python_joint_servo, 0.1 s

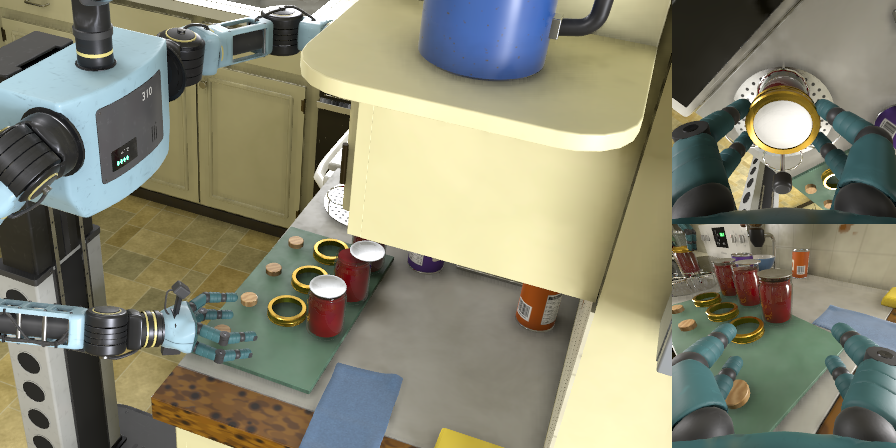R joints -38 28 2 131 88 -30 22, 394 -135 79, 70 69 -21, 70 -71 0, 89, tips 19 -52 131, 19 52 131, -19 52 131, -19 -52 131. L joints 83 74 -82 80 -92 91 -35, 479 492 130, 0 -1 -100, 76 -65 0, 58, tips 19 36 131, 19 -38 131, -19 -39 131, -19 36 131. Torso joints 782. Base. Camera 905 -1123 1041, -28 78 -56, 93 37 7
right.servo_j([-0.662, 0.490, 0.030, 2.292, 1.535, -0.524, 0.387])
right.gripper.move(0.089)
right.move_thumb(0.019, -0.052, 0.131)
right.move_index(0.019, 0.052, 0.131)
right.move_middle(-0.019, 0.052, 0.131)
right.move_ring(-0.019, -0.052, 0.131)
left.servo_j([1.445, 1.291, -1.424, 1.388, -1.605, 1.591, -0.609])
left.gripper.move(0.058)
left.move_thumb(0.019, 0.036, 0.131)
left.move_index(0.019, -0.038, 0.131)
left.move_middle(-0.019, -0.039, 0.131)
left.move_ring(-0.019, 0.036, 0.131)
torso.move(0.782)
base.move(0.000, 0.000, 0.000)

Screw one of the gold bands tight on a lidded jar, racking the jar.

right.servo_j([-0.663, 0.489, 0.031, 2.292, 1.538, -0.524, 0.383])
right.move_thumb(0.019, -0.053, 0.131)
left.servo_j([1.410, 1.291, -1.437, 1.388, -1.606, 1.541, -0.608])
left.gripper.move(0.043)
left.move_thumb(0.019, 0.022, 0.129)
left.move_index(0.021, -0.012, 0.126)
left.move_middle(-0.017, -0.013, 0.126)
left.move_ring(-0.017, 0.010, 0.125)
